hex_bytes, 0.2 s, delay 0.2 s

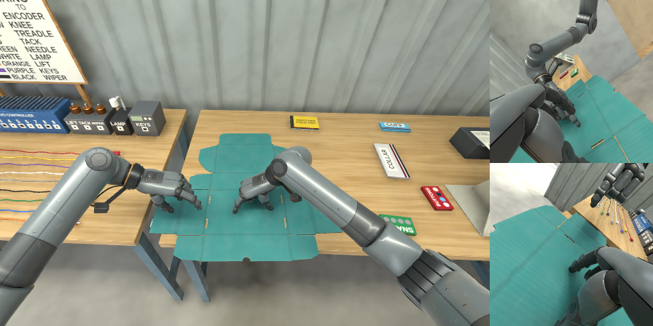R 23 612 400, -2 100 0, -100 -2 0, 68, tips 17 -12 121, 29 101 125, 6 44 75, -13 40 67. L -164 525 347, 32 95 3, -95 32 -4, 47, tips 17 -3 124, 27 -90 125, 6 -44 75, -13 -40 67. Base. Head 0 46. Camera 627, 0 72 70, 100 0 0

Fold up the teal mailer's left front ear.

8008008008008008004BC8007E97F780080080080080080080080080094A87F9037B97FD7F3823800800800800800800800800800800800800800800800800800
